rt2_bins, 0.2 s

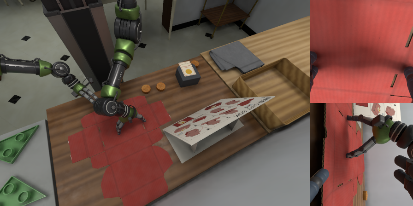R 258 -77 89, 87 46 -17, 17 6 98, 99, tips 0 -59 145, 12 57 147, -12 57 147. L 417 48 17, 14 -2 -99, -1 100 -2, 126, tips 0 75 145, 12 -74 147, -12 -74 147. Base. Camera 680 41 736, -41 22 -88, 41 91 3

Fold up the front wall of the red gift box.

0 134 125 135 137 132 123 85 128 129 129 128 128 128 128 128 128 128 128 128 128 128 128 18 128 128 128 128 128 128 128 128 128 128 128 128
